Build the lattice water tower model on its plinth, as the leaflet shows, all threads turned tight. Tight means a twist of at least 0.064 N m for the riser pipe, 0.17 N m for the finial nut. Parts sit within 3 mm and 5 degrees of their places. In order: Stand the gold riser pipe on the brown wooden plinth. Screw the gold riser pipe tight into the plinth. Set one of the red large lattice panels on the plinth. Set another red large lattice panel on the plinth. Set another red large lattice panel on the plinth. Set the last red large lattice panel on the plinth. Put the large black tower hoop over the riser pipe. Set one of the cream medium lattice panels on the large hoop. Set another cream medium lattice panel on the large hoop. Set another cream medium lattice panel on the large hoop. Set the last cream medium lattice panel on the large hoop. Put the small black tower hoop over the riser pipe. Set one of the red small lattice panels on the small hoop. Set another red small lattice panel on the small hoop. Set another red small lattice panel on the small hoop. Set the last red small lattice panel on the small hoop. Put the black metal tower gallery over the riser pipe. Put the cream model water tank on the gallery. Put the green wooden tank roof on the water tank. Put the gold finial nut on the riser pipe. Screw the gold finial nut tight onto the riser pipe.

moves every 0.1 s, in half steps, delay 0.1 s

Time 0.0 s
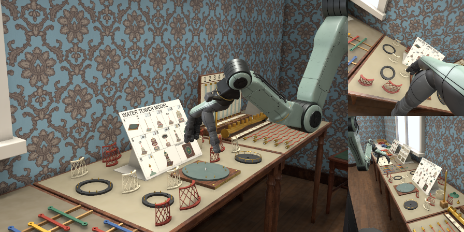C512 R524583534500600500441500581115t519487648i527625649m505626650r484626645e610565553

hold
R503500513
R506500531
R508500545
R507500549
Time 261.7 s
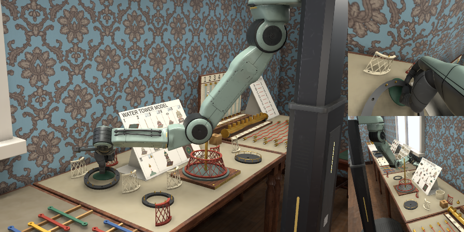C512 R429636613497596527490473596003t522538629i525566631m508554576r487551567e523582576

hold
R500500500
hold
hold
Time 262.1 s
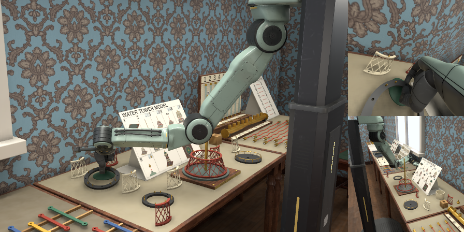C512 R429636613497596527490473596003t522538629i525566631m508554576r487551567e523582576

hold
R500498500
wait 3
R500500500t503514493i503486491
Rt501504499i501496498
Rt500499500i500501500
hold
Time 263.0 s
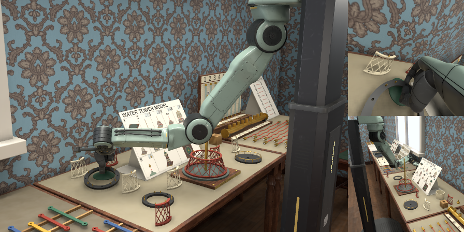C512 R429636613497596527490473596003t522538629i525566631m508554576r487551567e523582576

Rt500499500
Rt500499500i500501500
Rt500496500i499504500
Rt500493499i498510499m500499504r500498504
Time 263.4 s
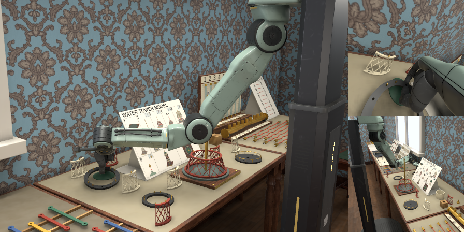C512 R429636613497596527490473596005t522537629i525568631m508554576r487551567e523582576

Rt500491500i498513499m500498508r500497507
Rt501495500m500498509r500497508
Rt501499500m500500507r500499507
Rt501502500i500501500m500501506r500500505
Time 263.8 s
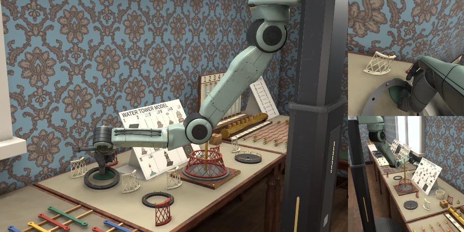C512 R429636613497596527490473596019t522528629i523581630m508552583r487548574e523582576

Rt500503500r500500504
Rr500500502
hold
hold
R502492501
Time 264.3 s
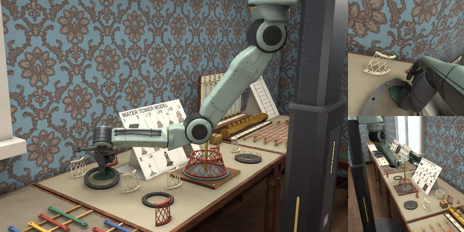C512 R429636613497596527490473596017t522531629i523582630m508553589r487548579e523582576

R500484503
R499478502
R500474500
R500472500
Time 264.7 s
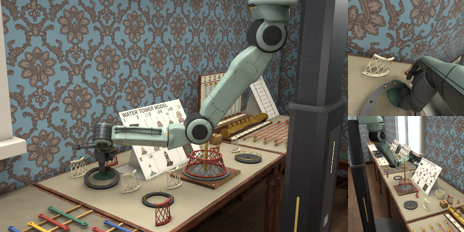C512 R429633613497596527490473596017t522531629i523582630m508553589r487548579e523582577

R500472500
R500482500
hold
hold
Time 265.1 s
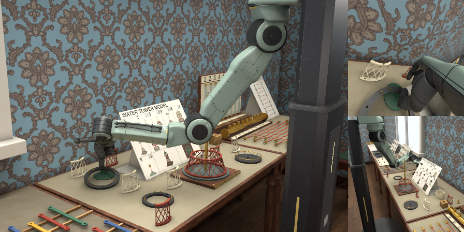C512 R429627613497596527490473596017t522531629i523582630m508553589r487548579e524582577

hold
Rt500495506i499510504m499501506r500500502
Rt500474516i499530507m498515528r499503518
Rt499449513i502550503m497556545r497531548
Rt495439495i505553495m498586533r495582549
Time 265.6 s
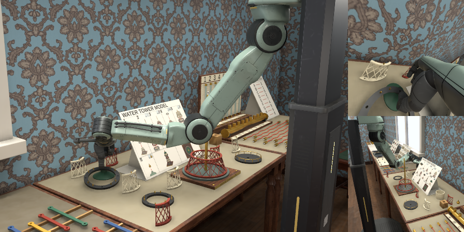C512 R429627613497596527490473596047t523515641i522603637m507560609r486549592e523582577

Rt497454484i505541489m499585507r497600522
Rt497475482i503523490r501573495
Rt500491491i501510495m500520492r502527490
Rt501497496r501510493
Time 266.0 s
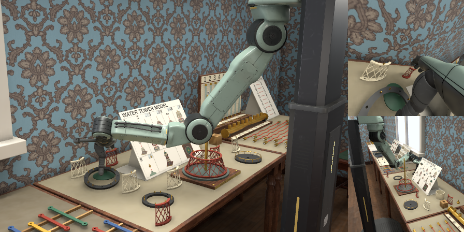C512 R429627613497596527490473596115t519458628i527653627m505653629r483650627e523582577

hold
R500500500499498502500t500501501i500498502m500498502r500502501
R501498498499494502500t500506504i500495505m500495505r500495506
R502494494498488499500t500508508i500492508m500491508r500491509
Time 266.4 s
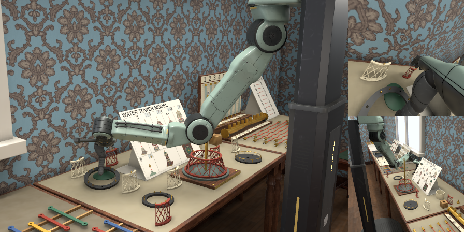C512 R429627613496596526489473596115t519457627i527654627m505654628r484655624e524582577

R503492490500480497500t500511509i500490509m500490509r500492507
R504492485500472497500t500506506i500498501m500499500
R504492485497468497500t500507504i500495502m500498500r500496503
R504490485497464497500t500498499i500497502m500498502
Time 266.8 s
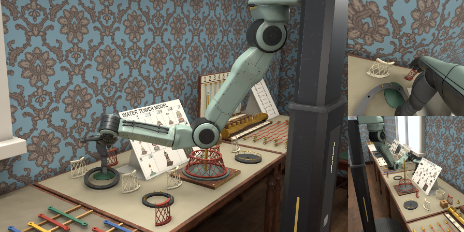C512 R429626611494597525471475592115t519468636i527646634m505647635r484645633e530586577

R504492485497464497500t500500501r500498502
R504494485495464496500i500498503m500497504
R503494487497464495500t500502501
R502494488497464495500t500501500i500499501m500498501
